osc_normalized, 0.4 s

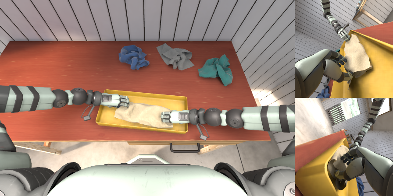R 340 -97 879, 30 38 -88, -8 93 37, 36, tips 12 15 104, 18 63 106, 3 63 105, -10 64 102. L 406 121 889, 17 -41 -90, 5 91 -41, 35, tips 13 -15 104, 18 -63 106, 3 -63 105, -11 -64 102. Base. Head 0 62. Camera 118 0 1515, 47 0 -88, 0 -100 0

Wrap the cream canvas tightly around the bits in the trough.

[-0.002, -0.003, 0.014, 0.000, 0.000, 0.000, 0.51, 0.001, 0.044, 0.000, -0.001, -0.042, 0.002, 0.000, -0.043, 0.000, 0.000, -0.043, 0.000, 0.000, 0.000, 0.000, 0.000, 0.000, 0.000, 0.50, 0.001, -0.035, 0.000, 0.000, 0.048, 0.000, 0.000, 0.043, 0.000, 0.000, 0.043, 0.000, 0.000, 0.000, 0.000, 0.000, 0.000]
